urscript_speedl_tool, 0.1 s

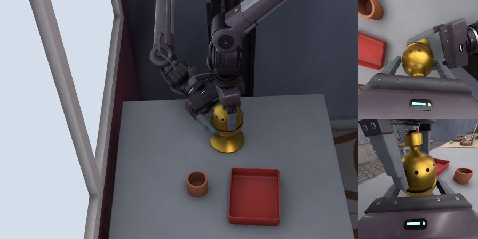R 49 1249 1118, 61 17 -77, -79 0 -62, 89. L 51 1209 1117, 0 100 0, -18 0 98, 94. Camera 2175, -5 74 67, 100 7 0

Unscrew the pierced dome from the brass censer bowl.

speedl(in_tool([0.000, 0.000, 0.000, 0.00, 0.00, 0.00]), a=5) # right
rq_move(72) # right
speedl(in_tool([0.000, 0.000, 0.000, 0.00, 0.00, 0.00]), a=5) # left
rq_move(88) # left
